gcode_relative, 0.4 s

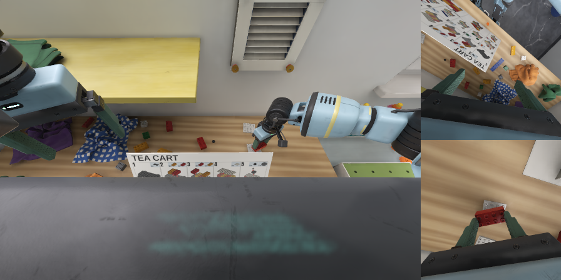R 456 -230 72, 1 0 -100, -48 88 0, 57. L 259 233 403, 0 -1 -100, -40 92 -1, 110. Base. Head 0 57. Camera 119 0 621, 54 0 -84, 0 -100 0

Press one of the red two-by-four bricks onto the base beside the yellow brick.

T1 G91 G1 X-74.8 Y-72.7 Z17.8 A0.1 B-0.1 C24.7 S41.7
